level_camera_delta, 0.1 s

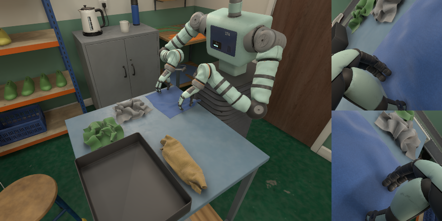R -16 564 945, 0 100 0, -79 0 -62, 46, tips 13 10 105, 17 69 105, 4 69 105. L 100 563 780, -1 100 0, 86 1 51, 46, tips 12 -11 105, 18 -69 105, 3 -69 105. Base. Camera 576, -1 60 80, 100 1 0

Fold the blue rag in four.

R499502500500500500499t499500500i500501500m500499500 L499503500500500500501t500501500i500499500 B500500500
